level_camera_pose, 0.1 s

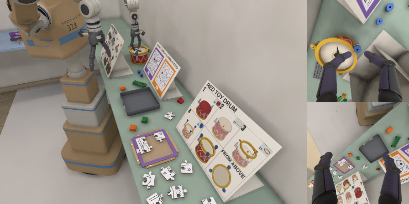R -255 426 845, 0 100 0, 36 0 93, 126, tips 0 -74 146, 0 74 147. L -141 610 1422, 0 100 0, -54 0 -84, 32, tips 0 24 146, 0 -24 146. Base. Camera 765, -1 63 78, 100 2 0
R436607461500600500536500593126t500500500i500500500 L465653605500600500446500416032t500500500i500500500 B500500500

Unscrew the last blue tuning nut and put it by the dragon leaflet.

L465654606500600500443500418032i500501500
